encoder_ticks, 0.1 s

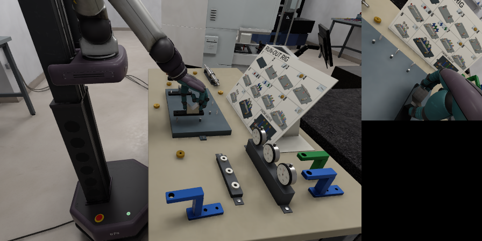R joints 86 42 45 125 24 -1 -81, 376 -251 957, 0 -3 -100, 100 2 0, 39, tips 20 23 127, 21 78 127, 3 76 128, -10 41 66, -22 39 59. Torso joints 770. Base. Camera 197 -904 1331, 17 82 -55, 98 -18 4
3028,2521,2560,3465,2323,2042,1123,39,20,23,127,21,78,127,3,76,128,-10,41,66,-22,39,59,770,0,0,2048

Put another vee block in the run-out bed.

3004,2526,2535,3450,2316,2061,1124,25,20,56,117,20,62,125,4,61,124,-10,41,66,-22,39,60,771,0,0,2048
